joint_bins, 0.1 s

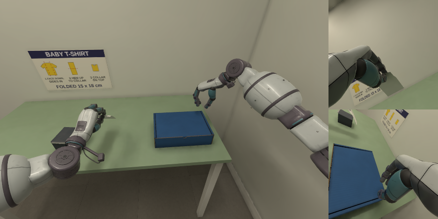R joints 89 42 -43 77 81 -73 -31, 881 -280 951, 3 3 -100, 62 79 4, 25, tips 21 35 153, 30 81 155, 5 81 154. L joints 89 65 -86 120 137 56 -68, 783 238 975, 87 -9 -48, -48 5 -88, 0, tips 22 -55 151, 30 -71 154, 6 -72 153. Torso joints 413. Base. Head -5 35. Camera 232 -8 1382, 82 -7 -57, -9 -100 0

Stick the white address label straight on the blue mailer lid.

130 126 127 125 130 125 122 54 128 128 128 128 128 128 128 128 128 127 121 129 128 131 134 122 0 128 128 128 128 128 128 128 128 128 128 128 128 128 128 128
